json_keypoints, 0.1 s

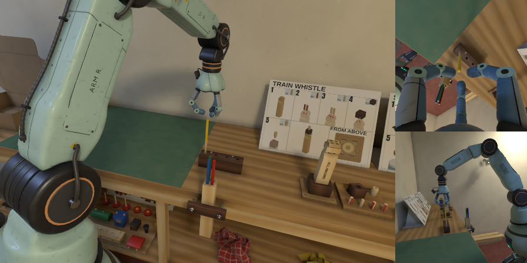R 477 -9 204, 1 0 -100, 52 -85 0, 24, tips 0 -20 132, 17 10 132, -18 10 132. Camera -173 -370 525, 75 47 -46, 54 -84 4
{"arm": {"points": [476.6, -9.1, 323.9, 465.8, 9.9, 203.9, 488.8, -27.9, 204.0], "thumb": [0.0, -19.8, 132.2], "index": [17.3, 10.3, 132.2], "middle": [-17.6, 10.3, 132.4]}}

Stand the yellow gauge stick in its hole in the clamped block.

{"arm": {"points": [473.8, -9.2, 306.8, 464.9, 6.7, 186.7, 484.0, -24.8, 186.8], "thumb": [0.0, -15.4, 132.2], "index": [13.4, 7.8, 132.2], "middle": [-13.6, 7.8, 132.4]}}
